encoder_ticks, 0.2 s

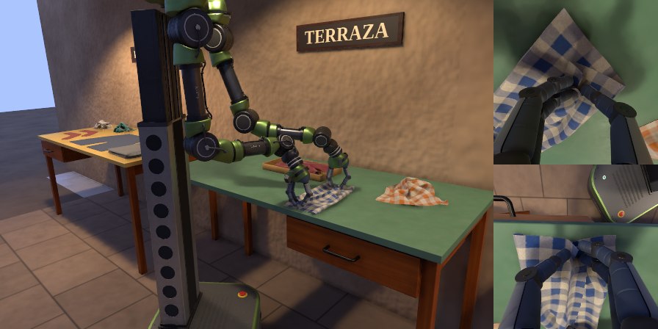R joints -36 -4 93 -38 -74 -107, 428 -53 824, 1 0 -100, -86 51 -1, 11, tips 0 -16 145, 12 12 147, -12 13 147. L joints -10 12 73 -14 -47 -157, 601 150 823, 0 0 -100, 99 11 0, 11, tips 0 16 145, 12 -12 147, -12 -12 147. Torso joints 730. Base. Camera 410 -1423 1355, -13 96 -26, 99 12 -4
1641,1998,3103,1612,1210,828,11,0,-16,145,12,12,147,-12,13,147,1934,2188,2877,1883,1514,257,11,0,16,145,12,-12,147,-12,-12,147,730,0,0,2048

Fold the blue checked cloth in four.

1633,1994,3108,1611,1205,834,2,0,-11,145,12,7,147,-12,7,147,1934,2188,2877,1883,1514,257,2,0,12,145,12,-7,147,-12,-6,146,730,0,0,2048
